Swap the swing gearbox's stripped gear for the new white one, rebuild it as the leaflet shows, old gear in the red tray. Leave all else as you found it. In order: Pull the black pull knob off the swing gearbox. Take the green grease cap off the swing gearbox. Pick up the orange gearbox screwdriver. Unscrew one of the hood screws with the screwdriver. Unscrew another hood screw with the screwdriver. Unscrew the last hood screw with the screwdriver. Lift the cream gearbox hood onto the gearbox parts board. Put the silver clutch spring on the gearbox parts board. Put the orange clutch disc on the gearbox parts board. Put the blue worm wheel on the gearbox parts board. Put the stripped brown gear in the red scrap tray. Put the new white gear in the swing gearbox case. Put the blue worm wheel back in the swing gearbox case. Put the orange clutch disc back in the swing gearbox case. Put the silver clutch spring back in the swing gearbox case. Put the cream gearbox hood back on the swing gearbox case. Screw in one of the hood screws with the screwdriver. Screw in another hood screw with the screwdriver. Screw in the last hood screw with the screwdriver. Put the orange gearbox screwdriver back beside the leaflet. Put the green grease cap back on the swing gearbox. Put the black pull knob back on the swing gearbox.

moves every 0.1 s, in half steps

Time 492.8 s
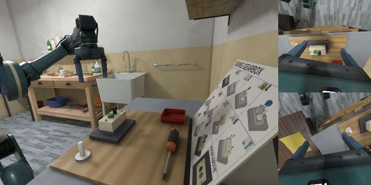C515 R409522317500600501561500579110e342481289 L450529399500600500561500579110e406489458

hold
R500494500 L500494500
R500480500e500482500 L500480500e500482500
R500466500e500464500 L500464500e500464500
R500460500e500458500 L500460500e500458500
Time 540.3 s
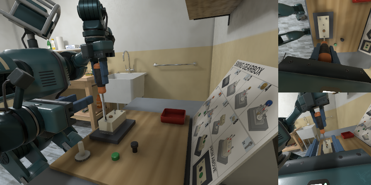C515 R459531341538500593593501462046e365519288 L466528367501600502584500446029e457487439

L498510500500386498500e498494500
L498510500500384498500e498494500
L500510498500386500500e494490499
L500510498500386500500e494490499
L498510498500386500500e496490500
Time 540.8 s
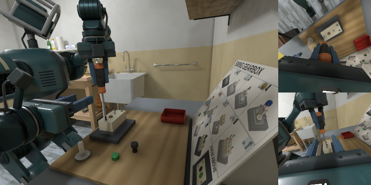C515 R459531341538500593593501462046e365519288 L465528367499600502588499548029e455484438

L498510498500386498500e496490500
L498510496500386500500e496490500
L500510496500386500500e496490500
L500510496500386500500e494488499
L500510496500386500500e494488501
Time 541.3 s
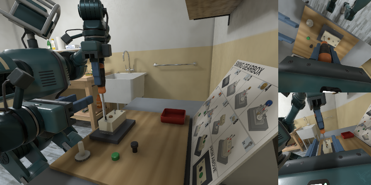C515 R459531341538500593593501462046e365519288 L465528366498600501500499600029e453481439

L500510496500386498500e494488501
L500510496502386498500e492488499
L502510496500386500500e490486499
L502510498500386500500e488484501
L502508498500400500500e490486499
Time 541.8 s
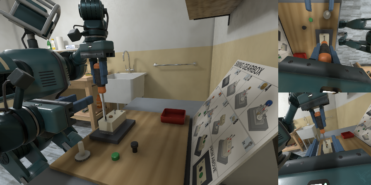C515 R459531341538500593593501462046e365519288 L466528365498600499413499550029e450477439

L500502498502460500500
L498494498502530500500
L498490502500578500500
L498490504500600500500e508510501
L500494502500610500500e506510499
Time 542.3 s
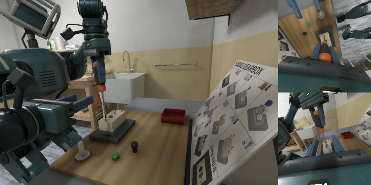C515 R459531341538500593593501462046e365519288 L465526366498600501448499585029e451478439

L500498500500612502500
L500500502500614502500
L500500504500614500500e508512499
L500500504500612500500
L502500502500612500500e504508498
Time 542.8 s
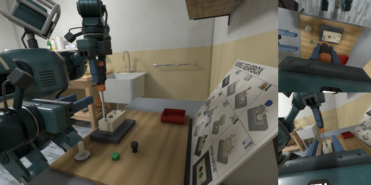C515 R459531340538500593593501462046e365519288 L465526366499600502551499586029e453482438

L504500502500612500500
L502500502500612500500
L502500500502612500500e504512496
L502500500502614500500
L502500500500614502500e504508500
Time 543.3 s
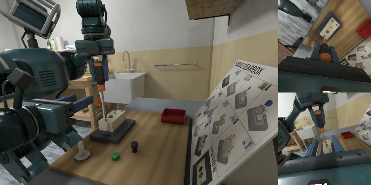C515 R459531340538500593593501462046e365519288 L466526366501600503600500496029e455485438

L504500500500612502500
L502498498500612500500
L500500498500612500500e504508500
L500500498500614500500
L502500498500614500500
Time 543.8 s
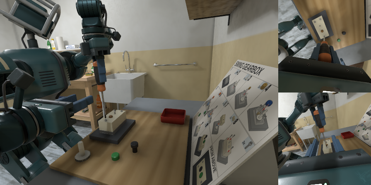C515 R459531340538500593593501462046e365519288 L466526366502600501543500410029e456488438

L502500496500612502500e502506500
L500500496500612502500
L498500498498612500500
L498504498500608500500
L500512500500578500500
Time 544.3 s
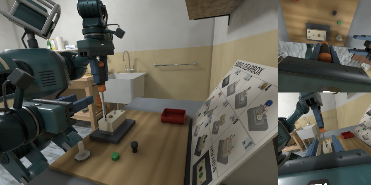C515 R459531340538500593593501462046e365519288 L466526365501600500445500416029e457491438

L498518498500546500500e506508504
L500512500500520500500e502500504
hold
hold
hold
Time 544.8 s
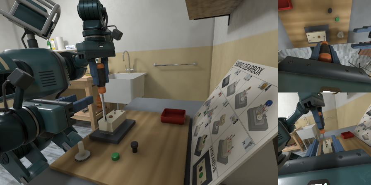C515 R459531341538500593593501462046e365519288 L466527365501600499434500425029e458491438

L502510500500454500500
L502510500500406500500
L502510500500388500500e498494500
L502510500502386500500e496492502
L500510500500386500500e498492500
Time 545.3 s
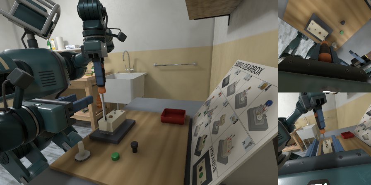C515 R459531341538500593593501462046e365519288 L467527366502600501515500401029e457490438

L500510502500388500500e498492502
L500510502500388500500e498494502
L500510500500386500500e498496500
L498510500500386500500e498494500
L498510500500386498500e498492500
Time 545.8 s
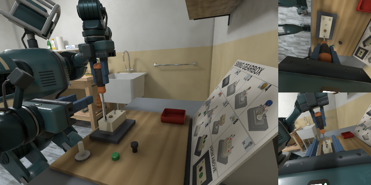C515 R459531341538500593593501462046e365519288 L466527366501600502593500464029e456487438

L498510498500386500500e496492500
L498510498500386500500e496492500
L498510498500386500500e498494500
L498510498500388500500e498492502
L498510498500388500500e496490502
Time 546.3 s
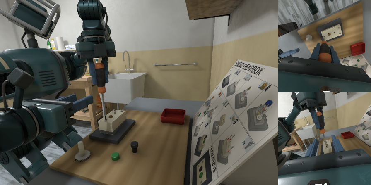C515 R459531341538500593593501462046e365519288 L465527366499600502577499564029e455484438

L500510496500386500500e496492502
L500510496500386500500e496492502
L500510496500386500500e496490502
L500510496500386498500e494488501
L500510496500388498500e494486501
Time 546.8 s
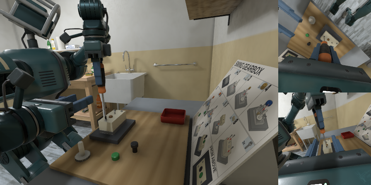C515 R459531341538500593593501462046e365519288 L465527366498600501481499598029e453481439

L500510496500386500500e492486501
L502510496500386500500e492486501
L502512496500388500500e490486499
L502512496500388500500e490484499
L500512496500386498500e488484499
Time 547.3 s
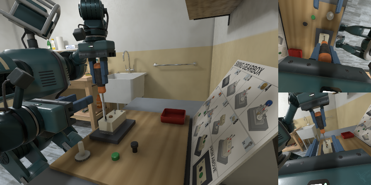C515 R459531341538500593593501462046e365519288 L466527365499600499405499532029e450476439

L502512498502394498500e482480496
L502510498500434500500e484484497
L500510498500476500500
L500510498
hold
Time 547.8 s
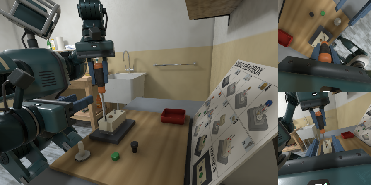C515 R459531341538500593593501462046e365519288 L466527365500600499400500493029e447473438

hold
L500504500500506500500
L500498500500514500500
L500490500500518502500
L500484500500526502500
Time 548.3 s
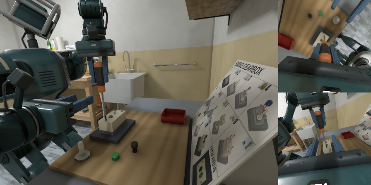C515 R459531340538500593593501462046e365519288 L466526365499600499400499505029e447473438

L500488502500560500500
L500492504500594500500
L501494508500608500500e512510505
L503494510500612500500e511508507
L505494512500612500500e515510509
